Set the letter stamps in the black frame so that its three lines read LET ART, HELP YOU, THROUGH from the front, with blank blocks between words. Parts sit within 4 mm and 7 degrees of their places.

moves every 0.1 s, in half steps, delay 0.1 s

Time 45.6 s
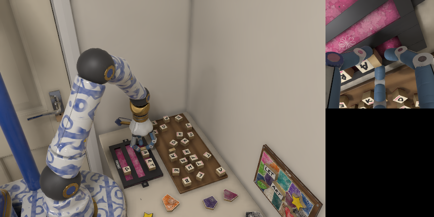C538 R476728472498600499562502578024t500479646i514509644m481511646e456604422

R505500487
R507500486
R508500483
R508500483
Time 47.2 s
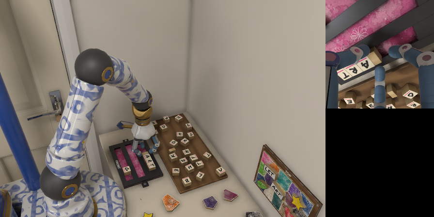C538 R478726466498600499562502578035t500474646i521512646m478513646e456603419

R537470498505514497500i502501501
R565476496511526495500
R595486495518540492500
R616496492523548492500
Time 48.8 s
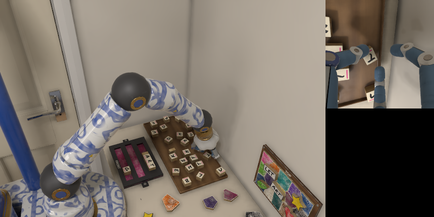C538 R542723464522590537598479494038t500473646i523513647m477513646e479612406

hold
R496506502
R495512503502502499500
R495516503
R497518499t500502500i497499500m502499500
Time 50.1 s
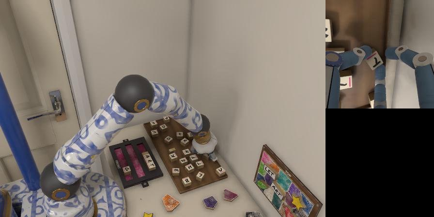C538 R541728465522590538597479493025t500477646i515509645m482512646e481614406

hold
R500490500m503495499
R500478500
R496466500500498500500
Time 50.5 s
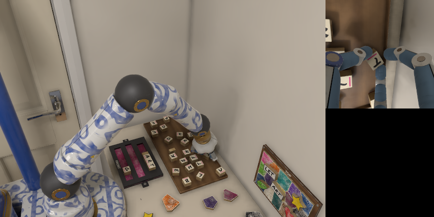C538 R541727465522590538597479493023t500479646i514508644m482513646e481614406

R487458501498494501500
R461460503496482502500
R433466507495470503500
R401478511493454503500
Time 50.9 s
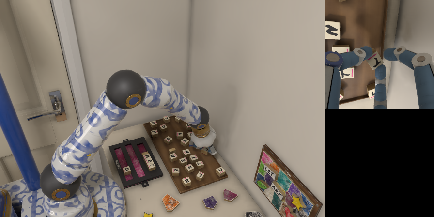C538 R538719465520590538598479499023t500479646i514508644m482512647e476609405

R378492513493442503500
R367498513495438504500e478482473
R363500513500436504500e483486473
R361500514503434505500
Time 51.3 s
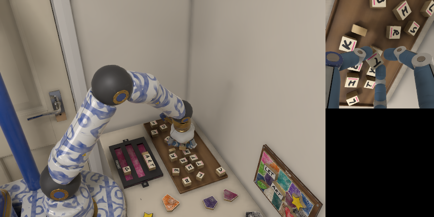C538 R513716468504592538591481537023t500479646i513508644m482512647e469604400

R365502514505436506500t500503499m504494497
R386510511507446506500
R409518509507458506500
R443526507506472504500
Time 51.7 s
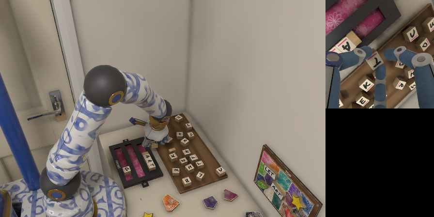C538 R485717470484591538566481572023t500478646i513508644m482512646e466602397

R473528504504486503500
R489524501
R498518501m502494499
R500510500
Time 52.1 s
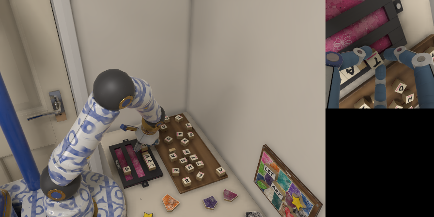C538 R476723471477590538557480580023t500478646i513508644m482512646e471605397

hold
hold
R499500498500500496500
R500504496499498494500
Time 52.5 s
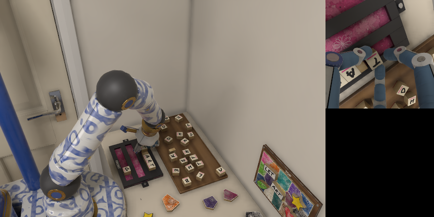C538 R476724471477590538557480580024t500478646i513508644m481511647e472606398

R498508496
R499512498
R501512497
R503508496t500503499m503496498
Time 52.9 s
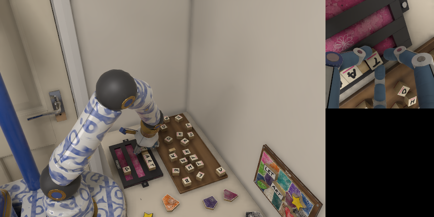C538 R476726470479590538555479581024t500478646i513508644m481511647e473606398

R501504497t500501500m501499500
Rt500499500m499500500
R499500498t500499500i501501500m499501500
Rt500498500i502501500m498501500
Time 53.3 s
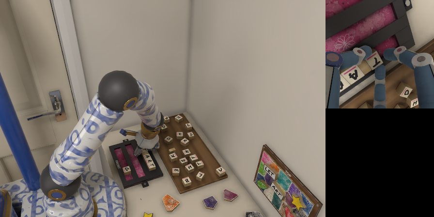C538 R476727470479590538555479581025t500477646i513508644m480512647e473606398

Rt500497500i503502500m498501500
Rt500497500i504502500m497501500
Ri506503501
Ri506503502
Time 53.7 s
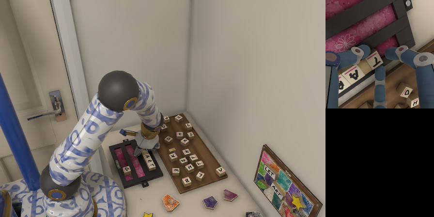C538 R476727470479590538555479581031t500474646i516509644m478513647e473606398

R500494500i505503502
R500486500
R502478504i502501501
R504474509503502501500
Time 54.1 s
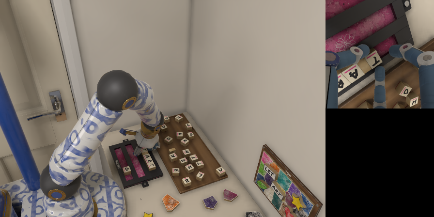C538 R476725470479590538555479581037t500474646i522513646m477514647e472606398

R511474528505506502500
R518480549507510501500
R528492575508514503500
R535504590511516506500
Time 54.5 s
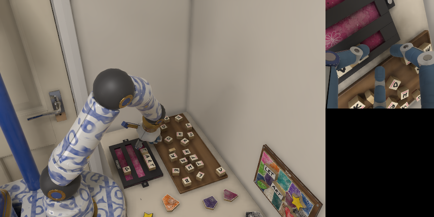C538 R479720476480589541559477578037t500474646i523513647m477514647e471605399

R536510587511516506500
R530512574511514504500
R519510551508510503500
R511508528
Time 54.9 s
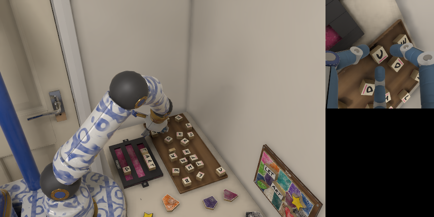C538 R486722494482585549568475569037t500474646i523513647m477514647e479612407

R505504511504502498500
hold
hold
R496506497
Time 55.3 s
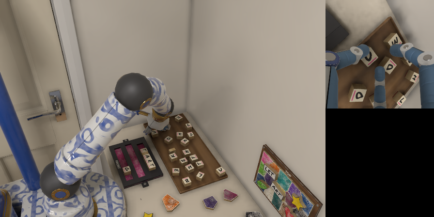C538 R487723498483584552569473567037t500474646i523513647m477514647e481615409

R494512496501500502500
R496516497
R500516500t500502500i497499500m503498500
R500512500t500505500i495498500m505497500
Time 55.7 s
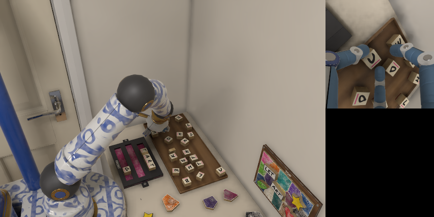C538 R487726497482583552570473567037t500474646i523513647m477514647e483616409

R500508500
Rt500501500i498498499m503498499
Rt500504498i495496497m506496497
hold
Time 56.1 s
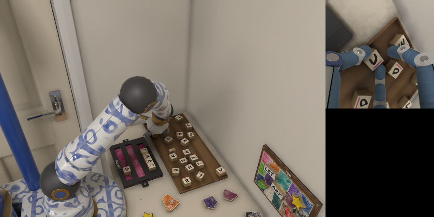C538 R487727497482583552570473567029t500477647i519511647m481512647e484617409

Rt500505499i495498499
Rt500504499
Ri499500500m503495498
R500498500
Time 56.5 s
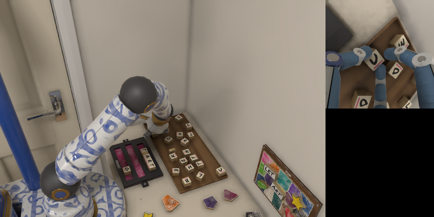C538 R487727497482583552570473567023t500478646i514508645m482512646e484617409

R500490500
R499478498
R498466496499496498500
R497458495497492495500
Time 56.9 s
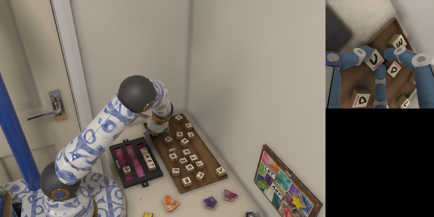C538 R486725497482584552570473567023t500478646i513508644m482512646e482616409

R492458488494476483500
R483464477491456471500
R477478464486436460500m503494498
R473492455480418452500
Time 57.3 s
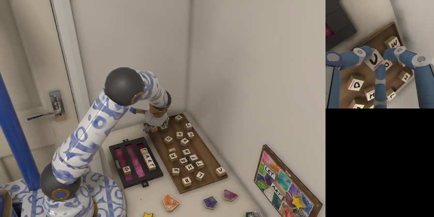C538 R484716493485589544546467582023t500478646i514508644m482512646e471607408

R468498451476408454500
R468498451473404457500
R468498451471400465500
R467500449467398471500
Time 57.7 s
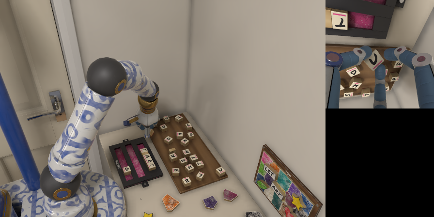C538 R479716483492597523483476595023t500478646i514508644m482511646e464603409

R469500448466398478500
R467500449464398484500
R468502451463398491500m502494499
R466502452460398499500
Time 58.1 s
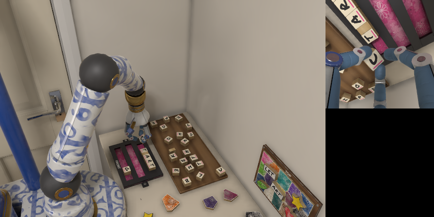C538 R473716472502600497419503559023t500478646i514508644m482511646e460602411

R467502449456398505500
R467502449455402512500
R468502451454404519500
R469504453453408522500t500504498m505496498
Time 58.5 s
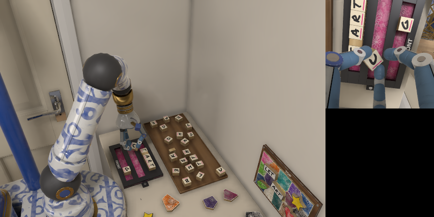C538 R466716460511595472401507484024t500478646i514508644m480510647e462604415

R473512457458424524500
R479520465466442522500
R488526479478464515500
R493528490488482508500
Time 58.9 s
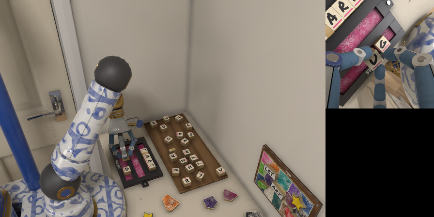C538 R461718450518586453427479435024t500478646i514508644m481511647e468610422

R496524497
R499518498
R500510500
hold
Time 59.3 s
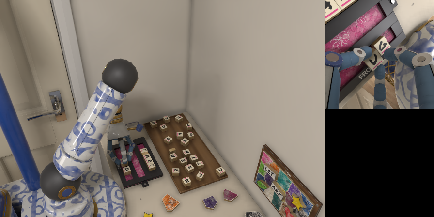C538 R460723449519584449433473430024t500478646i514508644m481511647e470614426

hold
hold
R501502497500498500500
R502506495498496501500
R502510495498496501500
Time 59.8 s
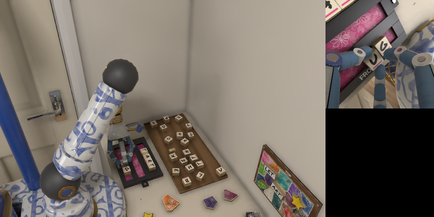C538 R460724449519584450434473430024t500478646i514508644m481511647e471614426

R501512497
R501510497
R501506497t500503499m503496498
R501504497t500501500m501499500
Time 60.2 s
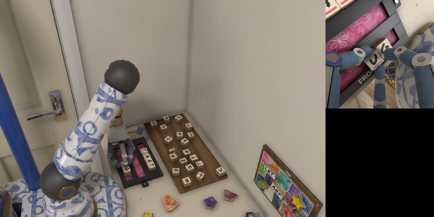C538 R460726448520584449435472429024t500478646i514508644m481511647e471616427

Rt500499500m499500500
Rt500499500i501501500m499501500
Rt500498500i502501500m498501500
Rt500498500i503502500m497501500
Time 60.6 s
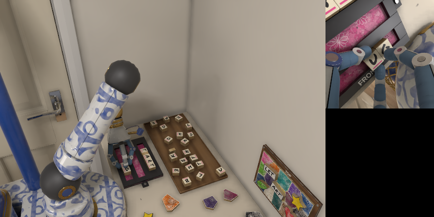C538 R461726448520584449435472429027t500476646i514509644m480512647e472616428

Rt500497500i503502500
Rt500498500i505503501m497501500
Ri506503502
R500496500
R502490499i504502501
